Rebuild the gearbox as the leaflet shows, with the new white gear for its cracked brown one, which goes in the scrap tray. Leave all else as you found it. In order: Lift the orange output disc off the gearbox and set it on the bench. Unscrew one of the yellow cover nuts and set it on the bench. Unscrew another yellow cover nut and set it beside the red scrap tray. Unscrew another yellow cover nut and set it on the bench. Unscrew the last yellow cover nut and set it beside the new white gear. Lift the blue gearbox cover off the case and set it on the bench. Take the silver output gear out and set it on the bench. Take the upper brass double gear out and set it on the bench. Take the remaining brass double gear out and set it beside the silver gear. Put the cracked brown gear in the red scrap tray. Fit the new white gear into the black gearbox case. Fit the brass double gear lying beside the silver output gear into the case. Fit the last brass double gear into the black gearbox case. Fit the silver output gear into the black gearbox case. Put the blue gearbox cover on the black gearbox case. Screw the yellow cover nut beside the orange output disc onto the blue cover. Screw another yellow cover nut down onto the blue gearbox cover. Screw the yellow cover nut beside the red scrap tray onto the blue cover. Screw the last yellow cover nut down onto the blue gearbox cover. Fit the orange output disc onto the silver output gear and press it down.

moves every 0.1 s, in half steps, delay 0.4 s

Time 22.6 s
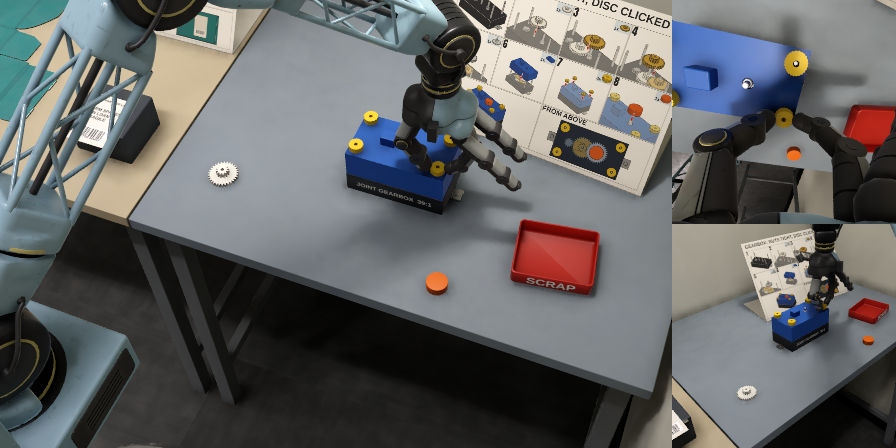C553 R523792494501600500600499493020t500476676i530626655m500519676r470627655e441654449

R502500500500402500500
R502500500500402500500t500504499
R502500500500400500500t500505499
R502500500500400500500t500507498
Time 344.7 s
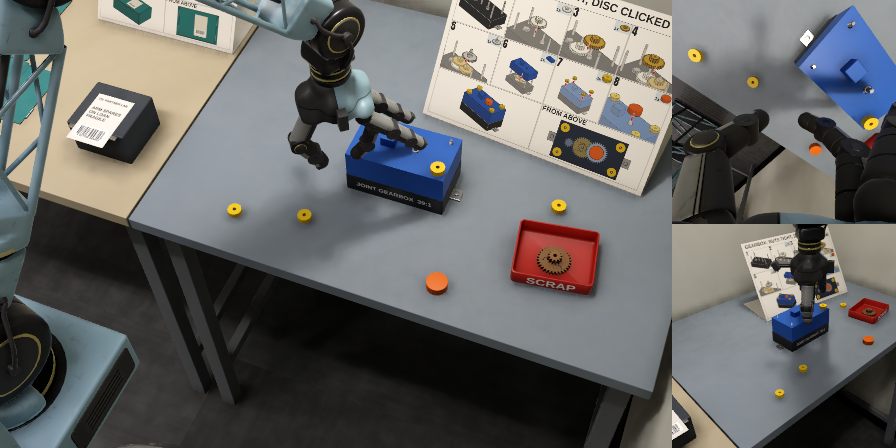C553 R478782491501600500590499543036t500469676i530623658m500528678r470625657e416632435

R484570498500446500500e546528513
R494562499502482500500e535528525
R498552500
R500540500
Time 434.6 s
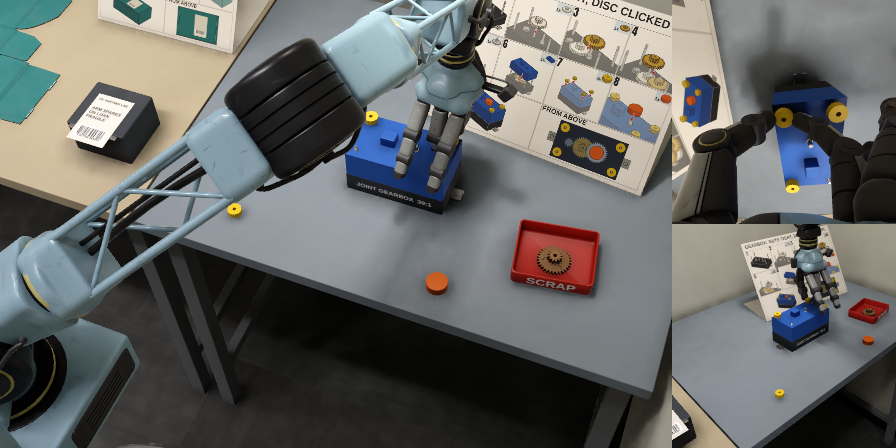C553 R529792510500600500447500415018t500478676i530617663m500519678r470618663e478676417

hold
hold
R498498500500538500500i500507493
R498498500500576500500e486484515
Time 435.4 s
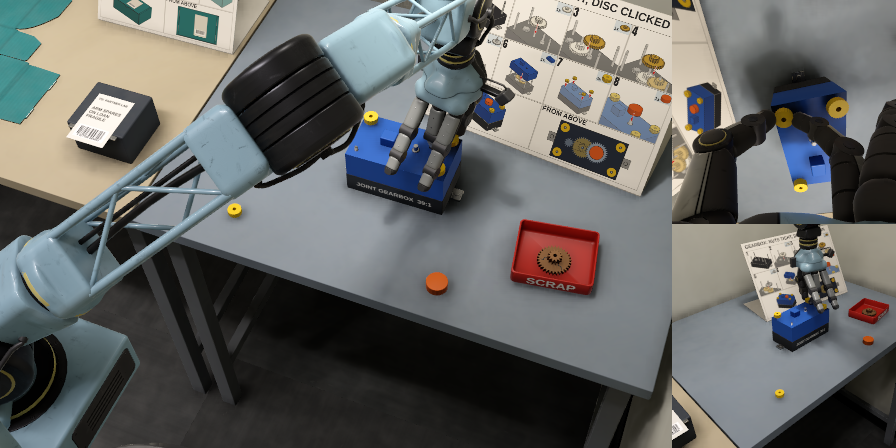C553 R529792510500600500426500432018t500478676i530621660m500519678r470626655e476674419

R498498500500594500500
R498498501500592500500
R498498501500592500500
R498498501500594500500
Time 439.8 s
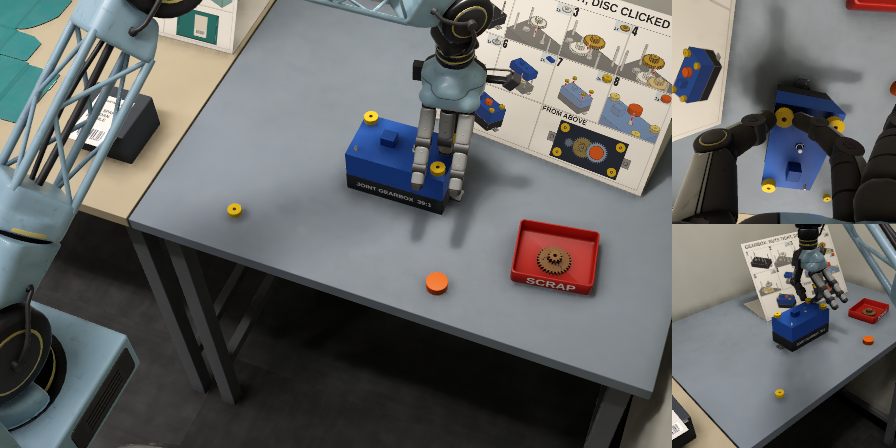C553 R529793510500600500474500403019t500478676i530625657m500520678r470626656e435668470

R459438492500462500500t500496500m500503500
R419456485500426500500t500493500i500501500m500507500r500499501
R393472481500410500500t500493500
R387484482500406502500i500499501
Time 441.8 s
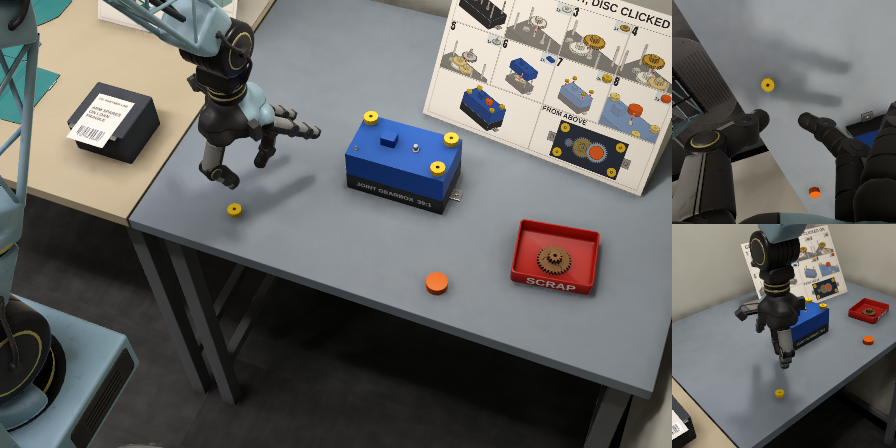C553 R441794495501600500569499573036t500469676i530623659m500528678r470625657e408629436

R500510500
hold
hold
hold
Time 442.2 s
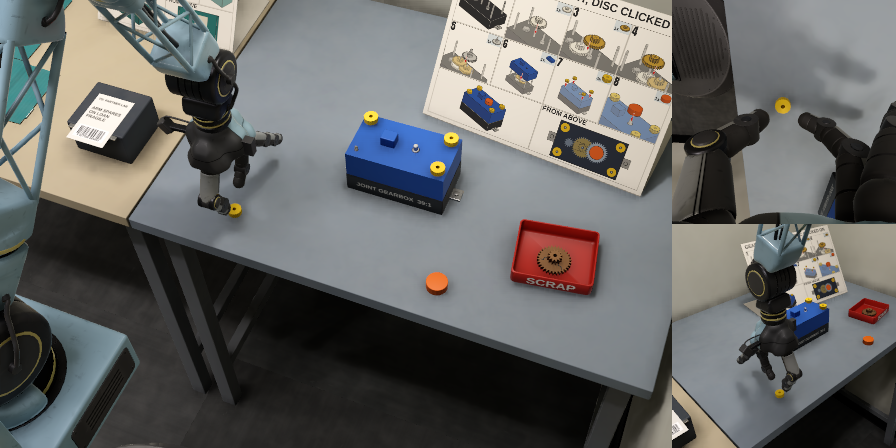C553 R435806494500600500537500593036t500469676i530623659m500528678r470625657e413635443

R500526498
R501548496
R502548499
R500530500
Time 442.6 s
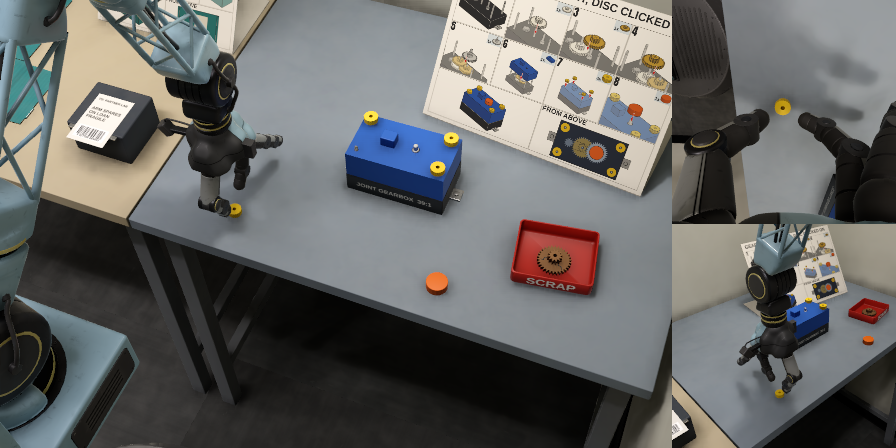C553 R435807494500600500538500593036t500469676i530623659m500528678r470625657e414635444

hold
R500504500
hold
hold
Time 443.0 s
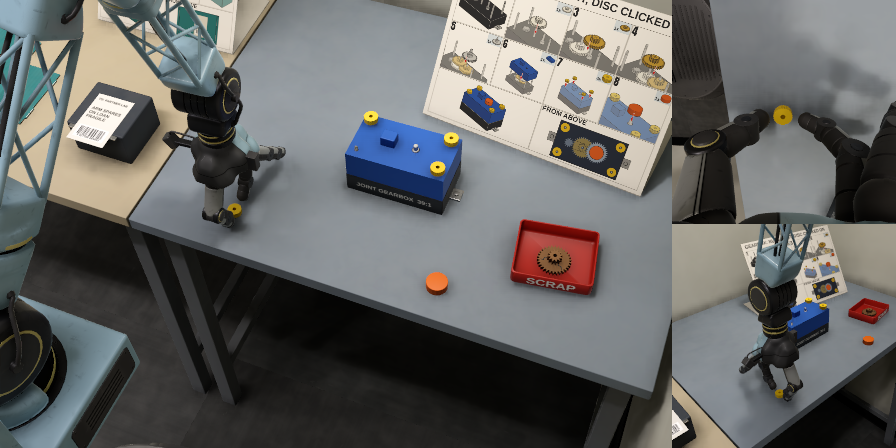C553 R435816494500600500538500593036t500469676i530623659m500528678r470625657e417640451

R500502500t500504500i500502498m500497500
R500500500t500505500m500495500
hold
Rt500505500m500495500
Rt500505500m500495500
Rt500505500
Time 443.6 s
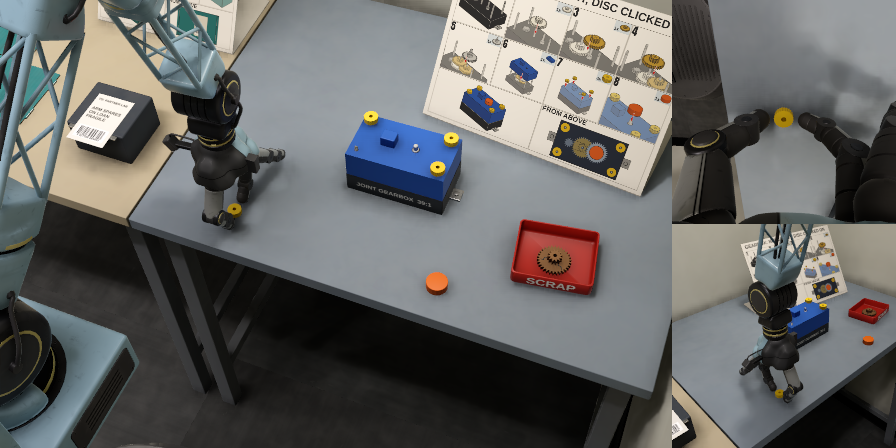C553 R435816494500600500538500593032t500471676i530622659m500526678r470625657e417640451

Rt500505500m500495500
Rt500502499m500497499
Rt500505498i500500499m500492497r500497502
Rt500508497i500496503m500486495r500493506
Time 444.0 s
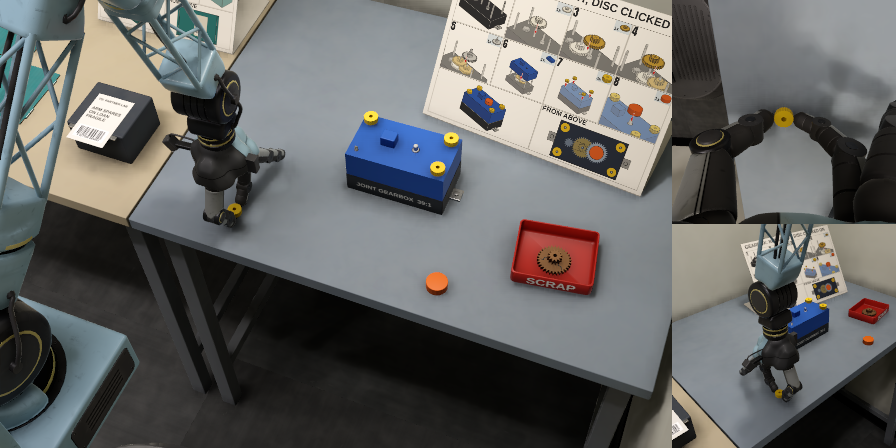C553 R435816494500600500538500593022t500476676i530622660m500521678r470625657e417640451

R500500500t500509497i500493506m500486495r500492507
Rt500510497i500493505m500486495r500492506
Ri500495504m500486495r500492506
Ri500496503r500492506
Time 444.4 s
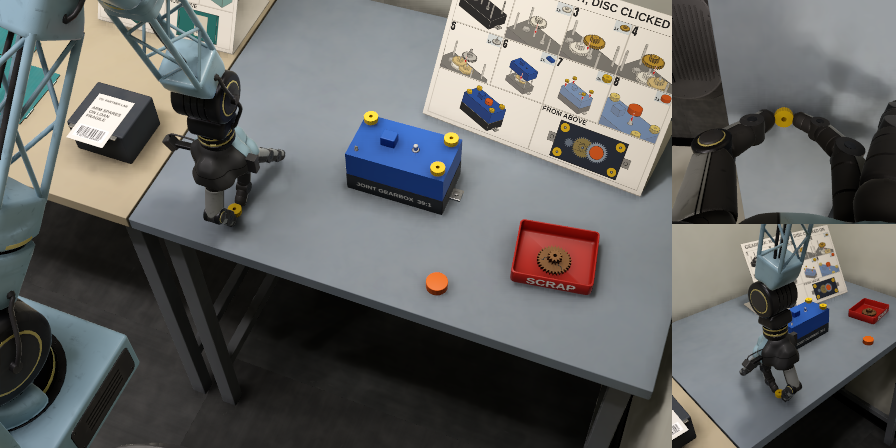C553 R435816494500600500538500593020t500477676i530620661m500520678r470623659e417640451

Ri500494504r500492505
Ri500502498r500504497
Ri500502498r500504497
hold
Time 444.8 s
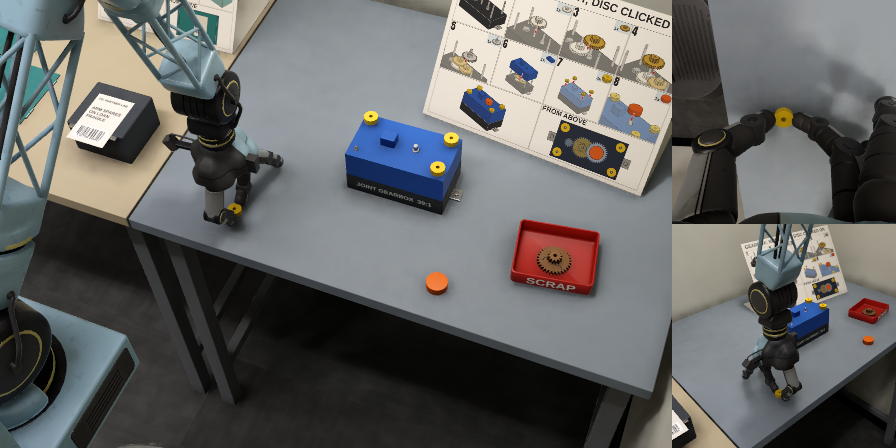C553 R435816494500600500538500593019t500477676i530611668m500520678r470613667e417640451

Ri500506496r500506495
Ri500506496
Ri500506495r500506495
Ri500503498r500506495
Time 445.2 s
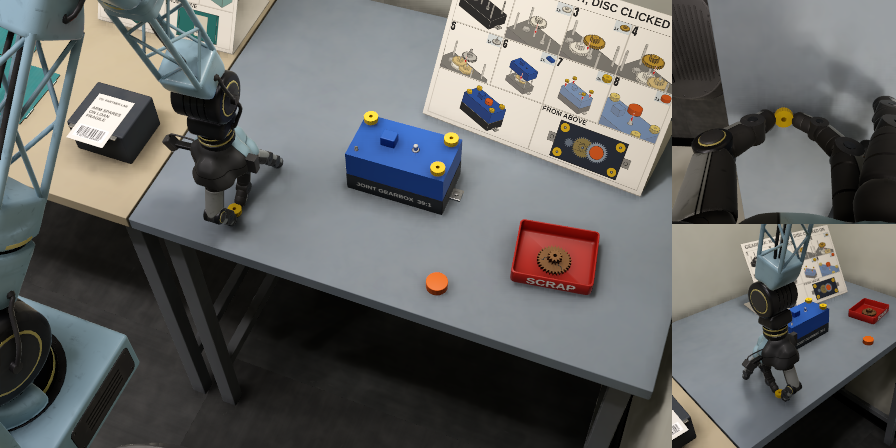C553 R435816494500600500538500593019t500477676i530611668m500520678r470614666e417640451

hold
hold
hold
R500488500i500508493r500504496
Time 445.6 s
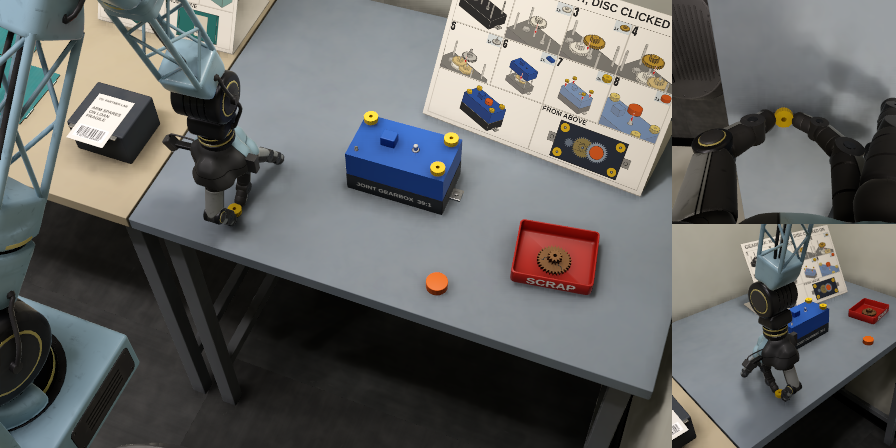C553 R435816494500600500538500593019t500477676i530617663m500520678r470620661e417640451

R500474500500494500500
R504450501500462500500
R508434500500428500500
R518426502500414500500
R525430506500412502500
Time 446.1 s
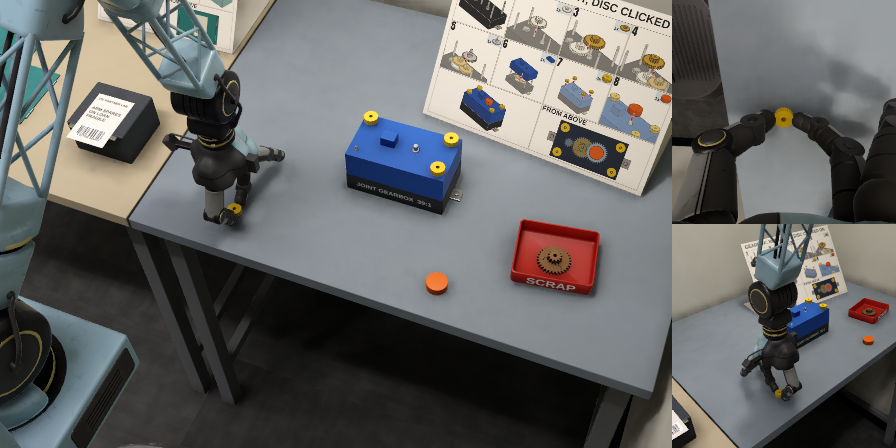C553 R435814494500600500537500593019t500478676i530622660m500520678r470624657e416639448

R533436510498414501500
R541442510500416500500
R547448511500418500500
R553454512500418502500
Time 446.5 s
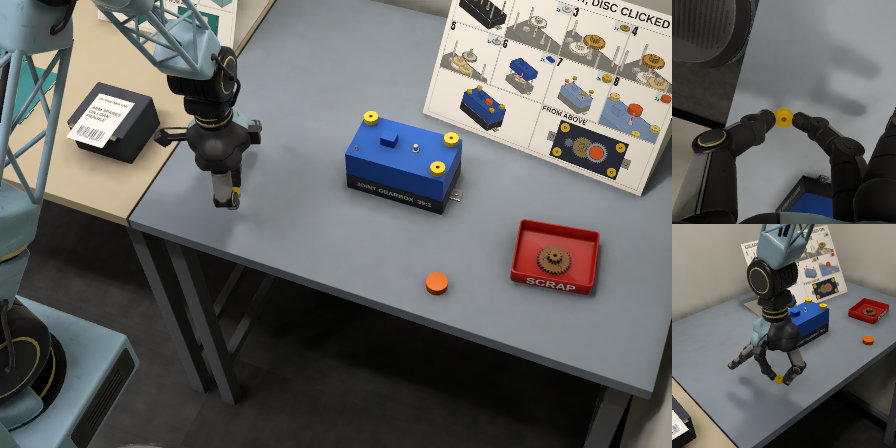C553 R437800494501600501487500599019t500478676i530626656m500520678r470626655e418632434

R558460516498418501500
R560466516500418500500e550516469
R562472517500418500500e554520470
R566478516500418500500e557526474
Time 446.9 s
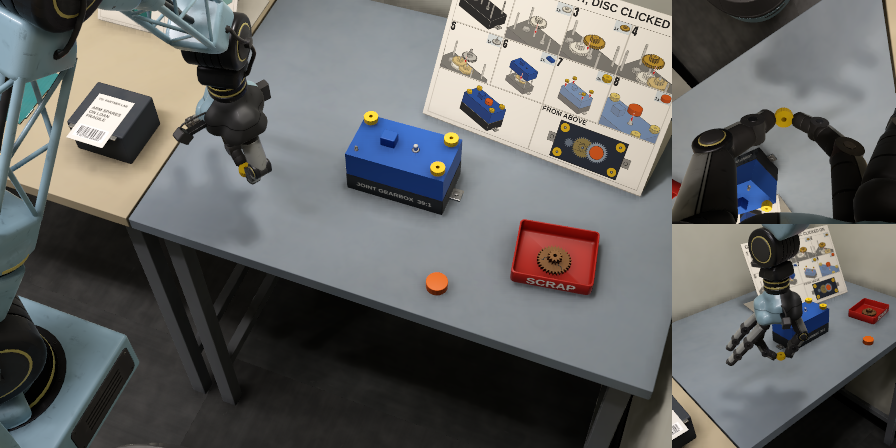C553 R446788496500600501431500572019t500478676i530626656m500520678r470626655e424631423

R568480518500416500500
R570486518500414500500
R572492519500414500500
R572498519500414500500
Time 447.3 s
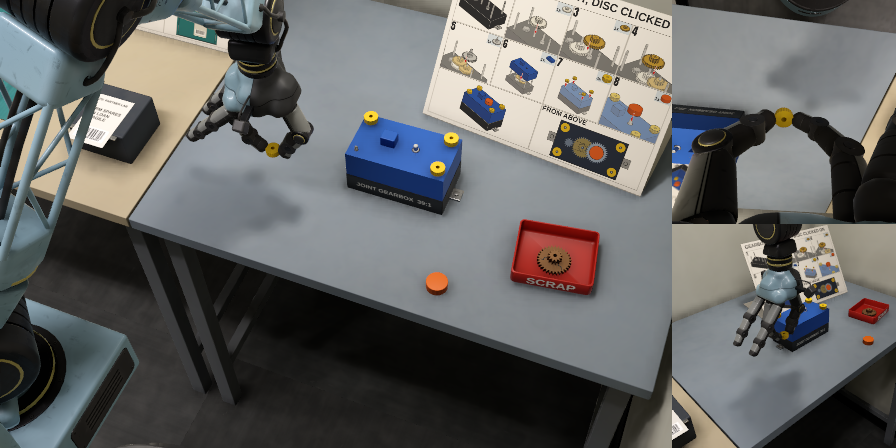C553 R459781500500600500402500519019t500478676i530626656m500520678r470626655e436635417

R572502519500414498500
R568512518502416499500
R558524516502420500500
R542530512500436500500
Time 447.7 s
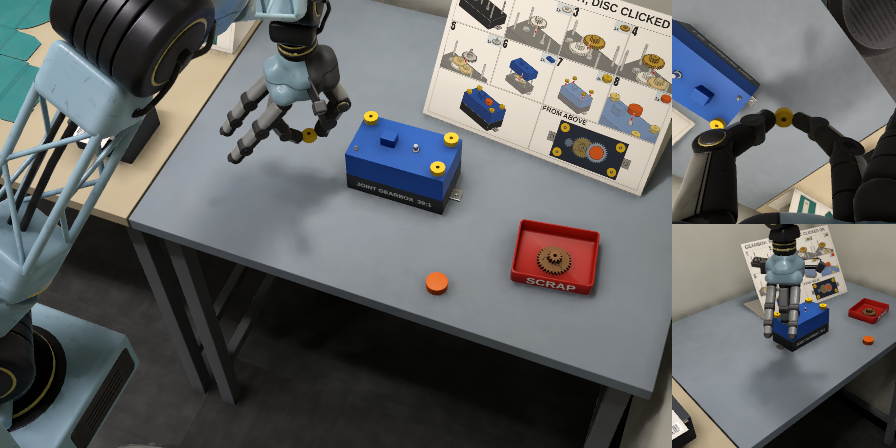C553 R474778504499600500410499456019t500478676i530626656m500520678r470626655e450643412

R521524507500466498500
R503514503
R498506500500500498500
hold
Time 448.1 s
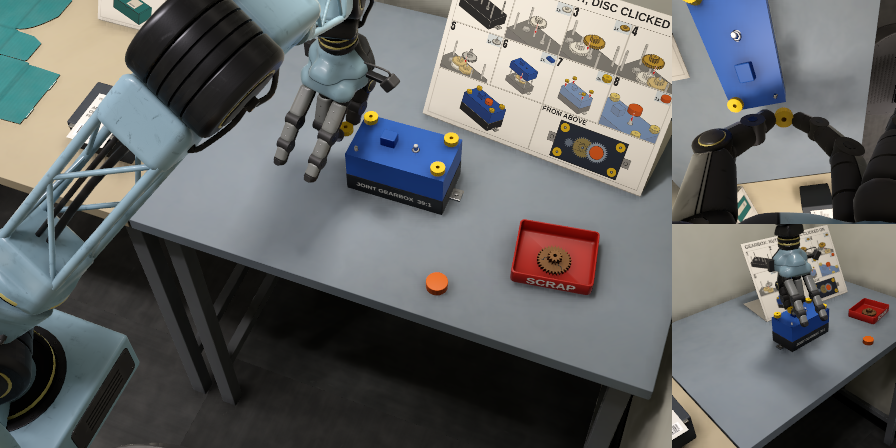C553 R487781507499600500452499412019t500478676i530626656m500520678r470626655e464655410

hold
hold
hold
R498502501
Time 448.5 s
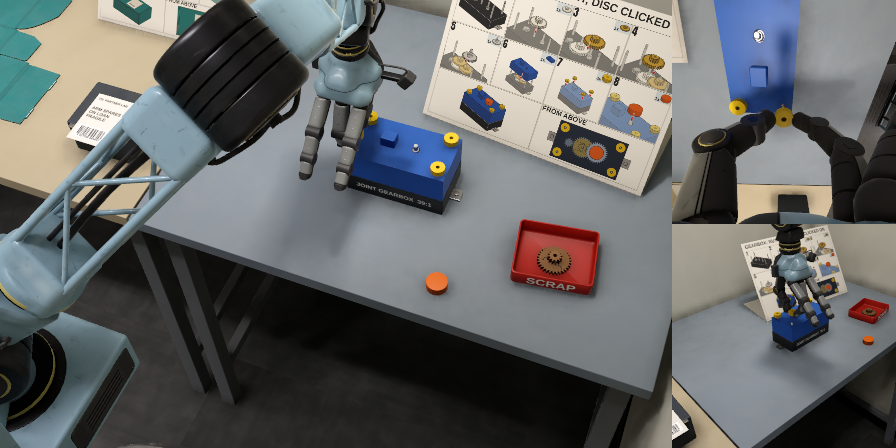C553 R489784508500600500460500408019t500478676i530626656m500520678r470626655e465657411

R496506501
R498508501
R500510500
R500510500
R498512500
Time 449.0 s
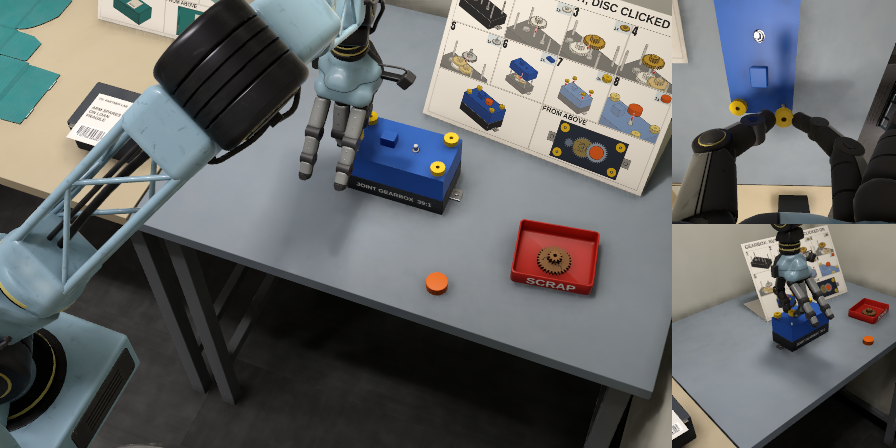C553 R489785508500600500460500408019t500478676i530626656m500520678r470626655e465657411

R500512500
R500510500
R500510500
R500510500
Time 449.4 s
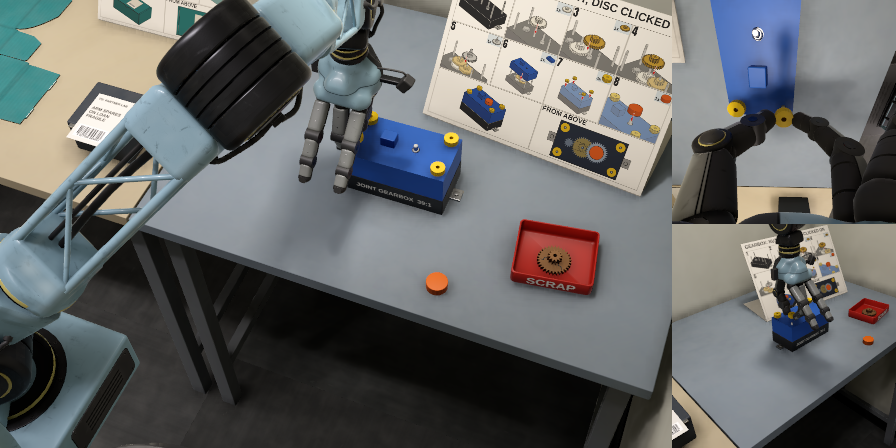C553 R488787508500600500460500408019t500478676i530626656m500520678r470626655e465658412

R500508500
R500504500
R500502500
R500502498
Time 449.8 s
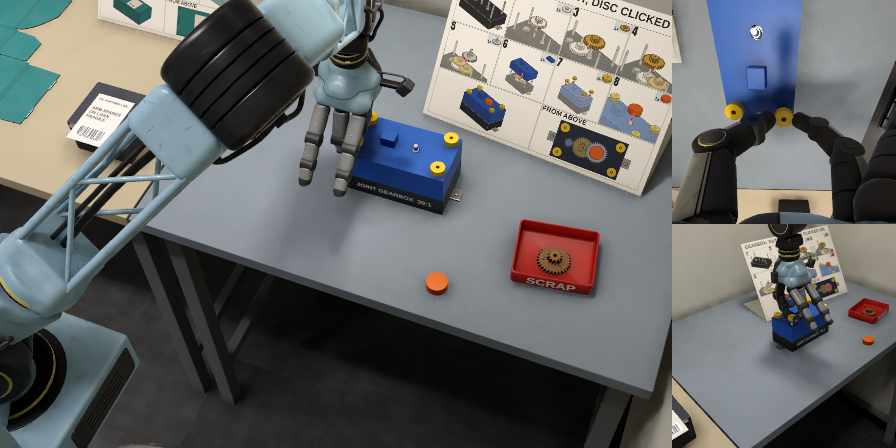C553 R488789508500600500460500408019t500478676i530626656m500520678r470626655e466659413

R500504498
hold
R498502501
R500504500
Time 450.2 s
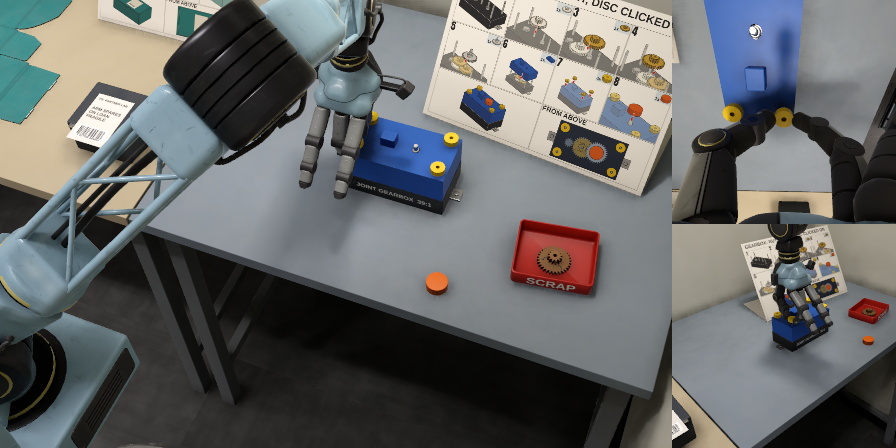C553 R488790508500600500460500408019t500478676i530626656m500520678r470626655e466659413

R500506500e507508497
R500506500
hold
hold
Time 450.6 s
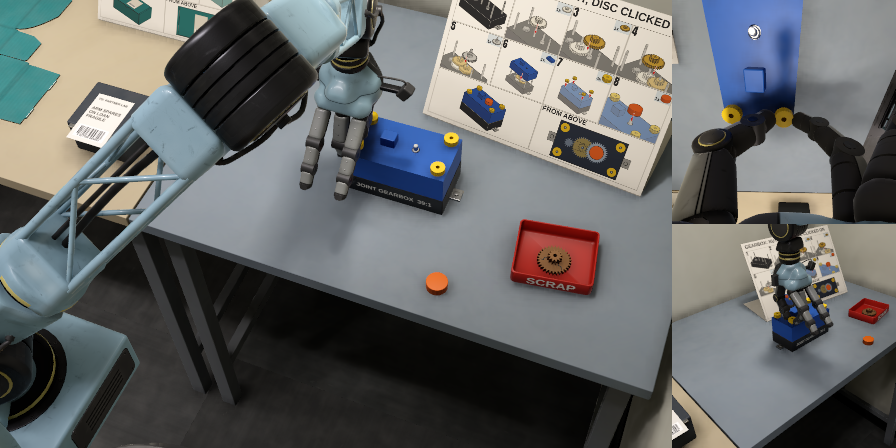C553 R488791508500600500460500408019t500478676i530626656m500520678r470626655e466659413

R500502498500540500500
R500502498500578500500
R500500500500594500500
R500500500500596500500
